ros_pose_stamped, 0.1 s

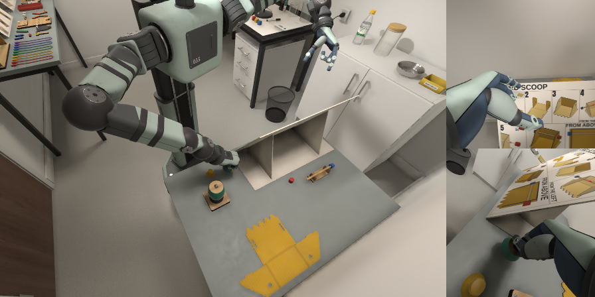R 409 -161 50, -8 4 -100, 53 85 -1, 0, tips 26 51 95, 14 42 105, 4 34 93, -8 33 56. L 474 200 344, 4 -71 -70, -100 -5 0, 48, tips 12 2 105, 12 -81 105, 5 -36 62, -9 -33 55. Base. Camera 675 -494 701, -41 46 -79, 73 68 2
right_pose: {position: {x: 0.4091, y: -0.1609, z: 0.0496}, orientation: {x: -0.277, y: -0.960, z: -0.007, w: 0.045}}
right_gripper: {position: 0.0000}
right_thumb: {thumb_x: 0.0262, thumb_y: 0.0509, thumb_z: 0.0949}
right_index: {index_x: 0.0141, index_y: 0.0424, index_z: 0.1053}
right_middle: {middle_x: 0.0042, middle_y: 0.0340, middle_z: 0.0928}
right_ring: {ring_x: -0.0081, ring_y: 0.0333, ring_z: 0.0558}
left_pose: {position: {x: 0.4745, y: 0.2005, z: 0.3442}, orientation: {x: 0.670, y: -0.635, z: 0.281, w: 0.263}}
left_gripper: {position: 0.0483}
left_thumb: {thumb_x: 0.0125, thumb_y: 0.0021, thumb_z: 0.1047}
left_index: {index_x: 0.0123, index_y: -0.0813, index_z: 0.1054}
left_middle: {middle_x: 0.0052, middle_y: -0.0364, middle_z: 0.0622}
left_ring: {ring_x: -0.0088, ring_y: -0.0334, ring_z: 0.0553}
base: {forward: 0.0000, left: 0.0000, turn_left: 0.000}

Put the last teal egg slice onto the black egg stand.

right_pose: {position: {x: 0.4091, y: -0.1607, z: 0.0996}, orientation: {x: -0.383, y: -0.923, z: -0.008, w: 0.043}}
right_thumb: {thumb_x: 0.0246, thumb_y: 0.0543, thumb_z: 0.0928}
right_index: {index_x: 0.0149, index_y: 0.0400, index_z: 0.1045}
right_middle: {middle_x: 0.0039, middle_y: 0.0333, middle_z: 0.0924}
right_ring: {ring_x: -0.0083, ring_y: 0.0330, ring_z: 0.0556}
left_pose: {position: {x: 0.4734, y: 0.2004, z: 0.3447}, orientation: {x: 0.670, y: -0.635, z: 0.281, w: 0.263}}
left_gripper: {position: 0.0490}
left_thumb: {thumb_x: 0.0121, thumb_y: 0.0022, thumb_z: 0.1046}
left_index: {index_x: 0.0124, index_y: -0.0813, index_z: 0.1054}
left_middle: {middle_x: 0.0052, middle_y: -0.0364, middle_z: 0.0624}
left_ring: {ring_x: -0.0088, ring_y: -0.0333, ring_z: 0.0546}
base: {forward: 0.0002, left: 0.0000, turn_left: 0.001}
